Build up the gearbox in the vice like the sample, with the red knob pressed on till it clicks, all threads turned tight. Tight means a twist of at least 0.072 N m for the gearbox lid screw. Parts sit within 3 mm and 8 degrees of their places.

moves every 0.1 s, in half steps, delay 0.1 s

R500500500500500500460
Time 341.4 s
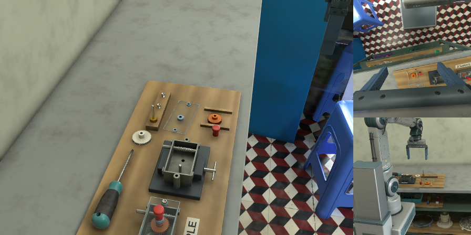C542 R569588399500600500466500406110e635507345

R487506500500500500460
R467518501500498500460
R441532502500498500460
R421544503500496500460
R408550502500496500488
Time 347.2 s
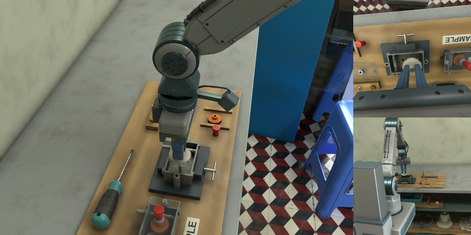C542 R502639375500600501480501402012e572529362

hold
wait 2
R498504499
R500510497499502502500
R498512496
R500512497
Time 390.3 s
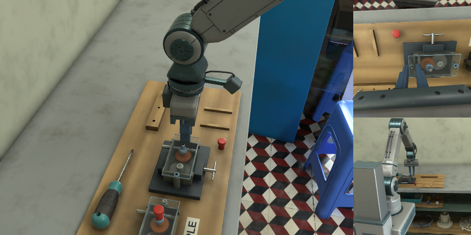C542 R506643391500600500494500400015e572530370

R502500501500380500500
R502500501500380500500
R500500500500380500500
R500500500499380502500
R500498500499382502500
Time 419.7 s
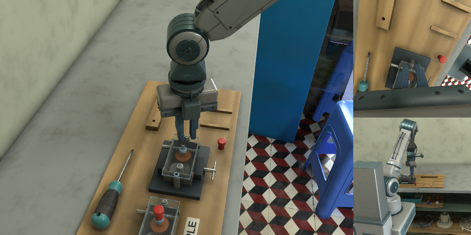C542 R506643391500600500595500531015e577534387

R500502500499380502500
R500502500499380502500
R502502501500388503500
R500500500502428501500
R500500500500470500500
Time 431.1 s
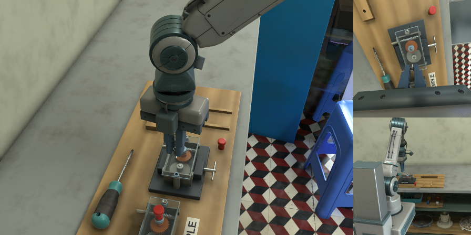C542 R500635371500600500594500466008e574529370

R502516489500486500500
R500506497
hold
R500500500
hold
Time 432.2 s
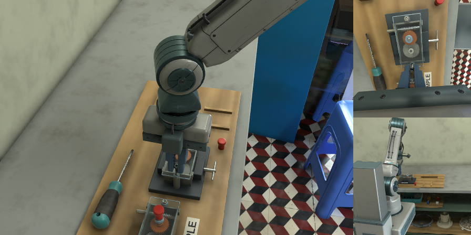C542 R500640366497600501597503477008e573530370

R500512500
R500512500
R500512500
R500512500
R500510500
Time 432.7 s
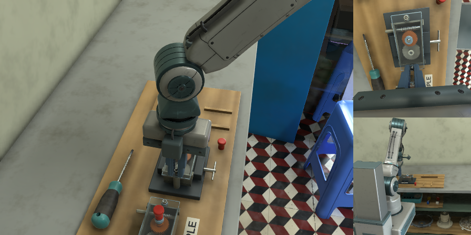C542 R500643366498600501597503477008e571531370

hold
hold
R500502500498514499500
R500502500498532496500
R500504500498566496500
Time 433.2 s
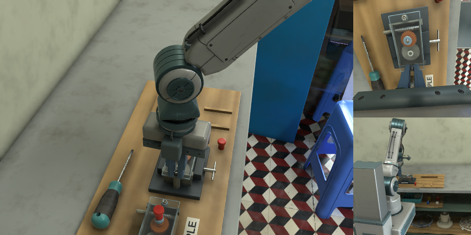C542 R500644366498600500596502471008e571532370

R500504500500594497500
R500504500500612497500
R500504500498616499500
R500504500500618500500
R500504500500618500500
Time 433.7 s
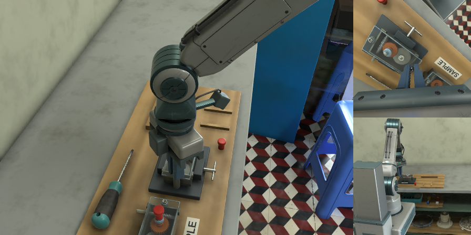C542 R500644366500600500542500409008e569531363

R500504500498616499500
R501504498498616499500
R501504498498618499500
R501504498501618498500
R501504498501616498500
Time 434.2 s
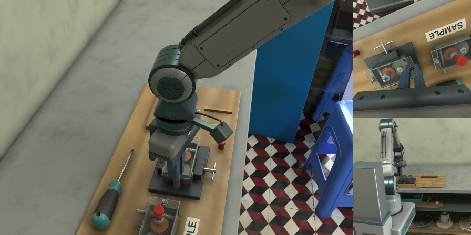C542 R500643366500600500445500417008e568530354

R501504498498616499500
R501504498498616499500
R501504498498616499500
R500504497500616500500
R500504497500616500500
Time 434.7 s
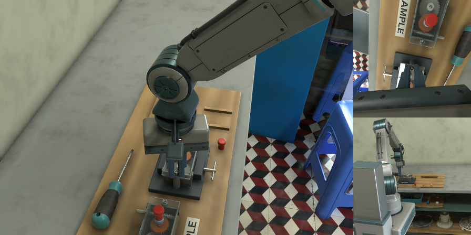C542 R500643366500600500400500502008e567532345

R500502497500616500500
R498502499498616499500
R498500499498616499500
R498500499500610500510
R498500499500572500507
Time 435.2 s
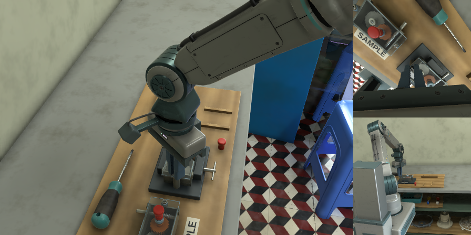C542 R500643366500600500448500585008e565534336

R500500500500530500500
hold
R500500500500492500500
R501500498500452500500
R500498500500410500500
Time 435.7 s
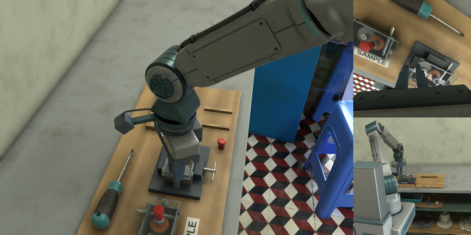C542 R500643366500600500464500593015e565535333

R502498501500386500500
R500498500500380500500
R500498500499380502500
R500498500499380502500
R502498501500380500500
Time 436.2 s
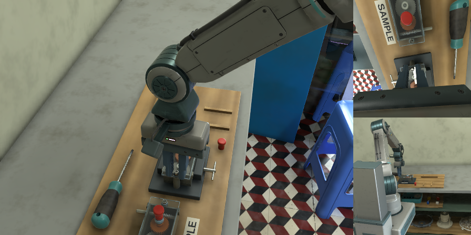C542 R500643366500600500402500521015e566532341

R500500500500380500500
R500498500499380502500
R499500502499380502500
R500500500500380500500
R500500500500380500500
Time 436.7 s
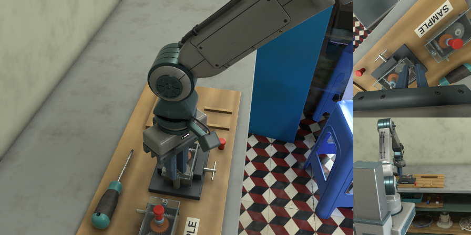C542 R500643366500600500433500426015e568530351

R502500501500380500500
R502498501499380502500
R500500500499380502500
R500500500500380500500
R500500500502380501500
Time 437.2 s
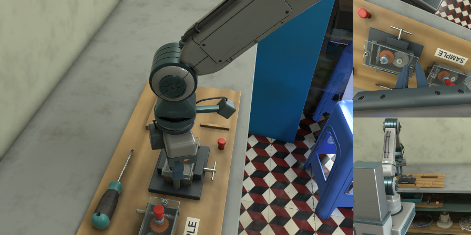C542 R500643366500600500531500405015e569530361

R500500500502380501500
R500500500499382502500
R500500500500382500500
R500498500500380500500
R501498498500380500500
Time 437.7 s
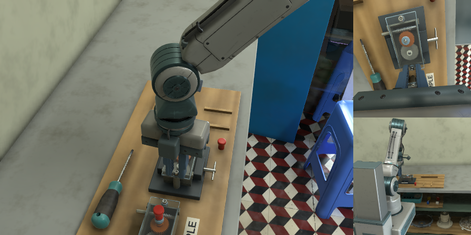C542 R500643366500600500598500478015e570532370

R502500501499380502500
R500500503499380502500
R500500500499380502500
R500502500500380500500
R500502500500380500500
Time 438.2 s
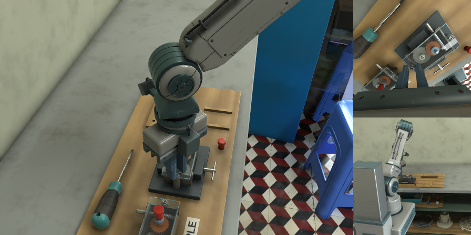C542 R500643366500600500568500574015e571535380

R500502500500388500500
R500500500499426502500
hold
hold
hold
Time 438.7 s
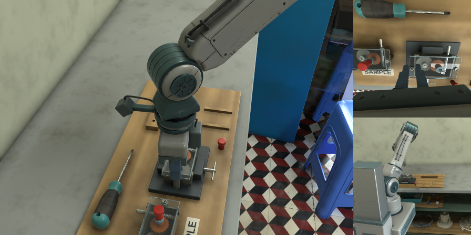C542 R500643366500600500510500599015e572539387

R500500500500500500485
hold
hold
hold
R500500500500508500500
R500500500500546500500
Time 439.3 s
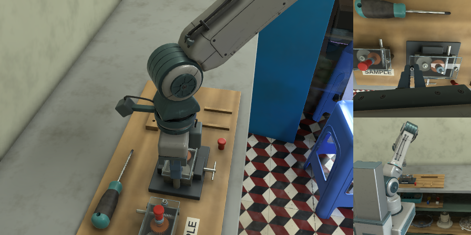C542 R500643366500600500510500599008e572539387

R500500500501586498500
R500500500501610498500
R500500500501616498500
R500500500500616500500
R500500500500616500500
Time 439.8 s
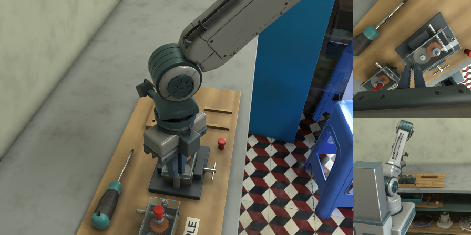C542 R500643366500600500578500562008e571535380

R500500500501616498500
R500500500501616498500
R500500500501616498500
R500500500500616500500
R500500500500616500500
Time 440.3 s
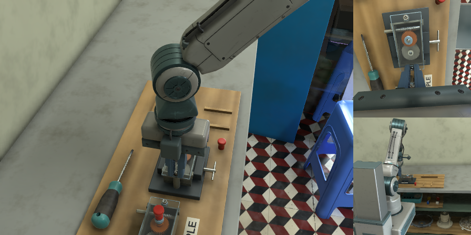C542 R500643366500600500594500467008e570532370

R500500500498616499500
R500500500498616499500
R500500500498616499500
R500500500501616498500
R500500500501616498500
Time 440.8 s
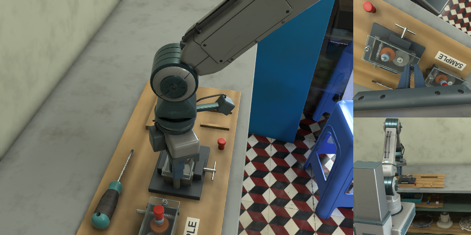C542 R500643366500600500522500402008e569530362

R500500500500616500500
R500502500500616500500
R500502500500616500500
R500502500498616499500
R500502500498616499500
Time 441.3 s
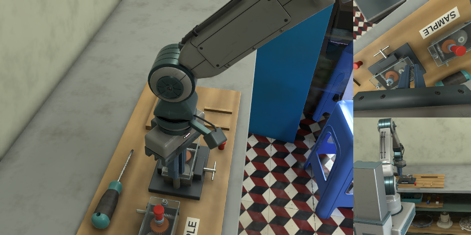C542 R500643366500600500429500430008e568530352

R500502500500616500500
R500502500501616498500
R500502497501616498500
R500502497500616500500
R498502499500616500500
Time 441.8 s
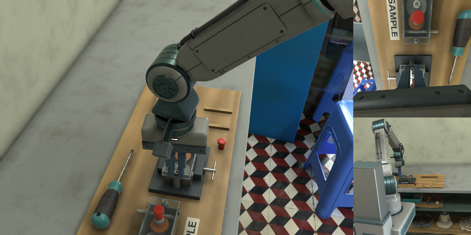C542 R500643366500600500403500523008e567532343

R498502499500616500500
R498502499500608500510
R498502499500570500507
R498502499500530500500
hold
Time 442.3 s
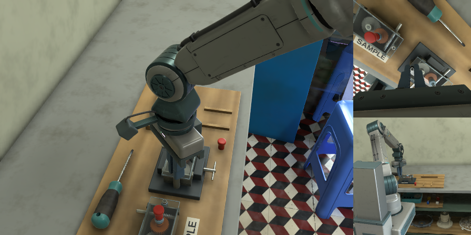C542 R500643366500600500451500587009e565534335

R500500500
hold
R502498501500492500500
R500500500500452500500
R500498500500410500500
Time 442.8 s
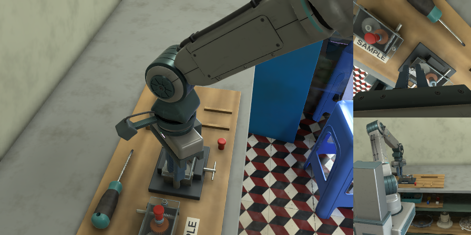C542 R500643366500600500448500585015e565534335

R502498501499386502500
R502498501499380502500
R500498500500380500500
R500500500500380500500
R500500500500380500500
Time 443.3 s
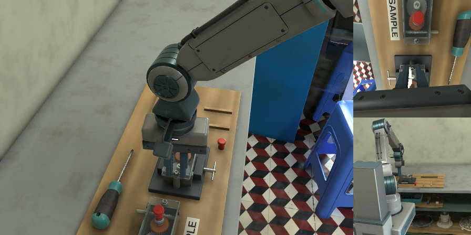C542 R500643366500600500400500503015e567531343

R502500501500380500500
R500498500500380500500
R500500500500380500500
R500500500499380502500
R500500500499380502500
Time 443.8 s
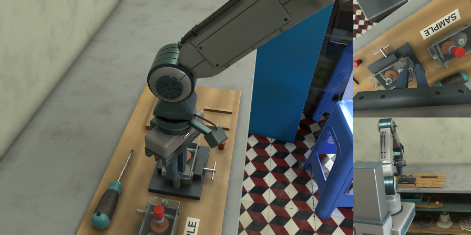C542 R500643366500600500448500415015e568530353

R500500500500380500500
R500500500500380500500
R500500500500380500500
R502500501500380500500
R502500501500380500500
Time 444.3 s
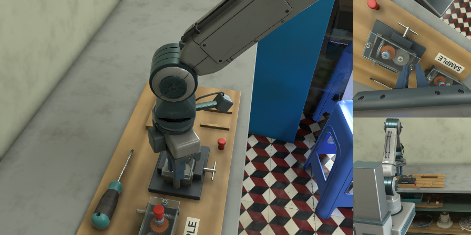C542 R500643366500600500548500412015e569531362

R500500500499382502500
R500498500499382502500
R500500500499380502500
R500500500500380500500
R500500500502380501500
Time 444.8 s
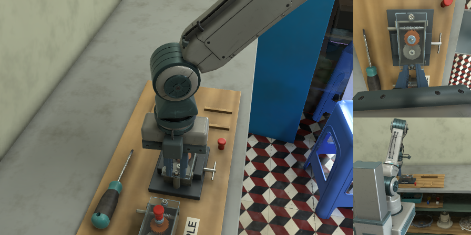C542 R500643366500600500600500497015e571532372

R500500500500380503500
R500500500499380502500
R502502501500380500500
R500500500500380500500
R501502498500380500500
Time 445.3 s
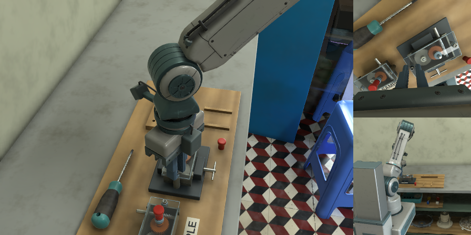C542 R500643366500600500553500585015e571536382

R500502500500388500500
R502502501499426502500
hold
hold
hold
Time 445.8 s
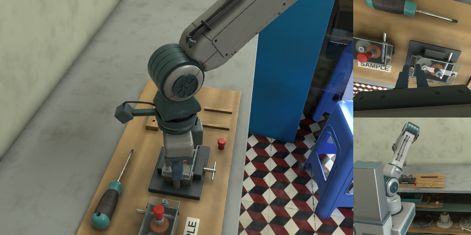C542 R500643366500600500492500600015e572540390

R498500499500500500485
hold
R500500500
hold
R500500500500508500500
R500500500501546498500
